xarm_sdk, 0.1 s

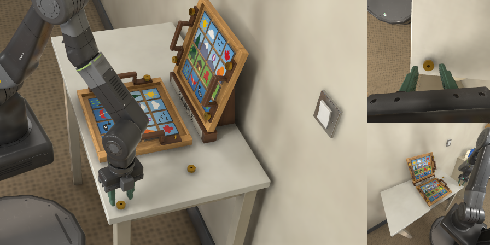R 253 -413 860, 0 0 -100, 100 -1 0, 42. Base. Camera -175 -1270 2019, 43 60 -67, 85 -52 8
arm.set_servo_cartesian([253.3, -413.0, 859.6, -179.9, -0.1, 89.6])
arm.set_gripper_position(324)
base.move(0.0, 0.0, 0.0)

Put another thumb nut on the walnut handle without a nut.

arm.set_servo_cartesian([253.8, -412.6, 858.6, -179.9, -0.1, 89.9])
base.move(0.0, -0.1, 0.0)
